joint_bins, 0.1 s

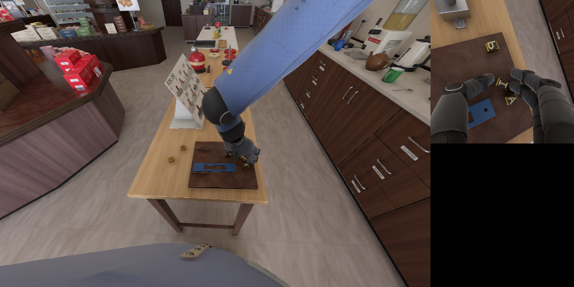R joints 129 -3 -122 134 -64 -1 -45, 543 11 860, 37 -22 -90, -15 -97 17, 32, tips 0 -28 177, 15 26 178, -15 26 178. Torso joints 554. Camera 131 21 1369, 65 19 -74, 28 -96 0

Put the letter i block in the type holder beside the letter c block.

128 128 128 128 128 128 128 41 128 134 128 128 128 128 128 122 127 128
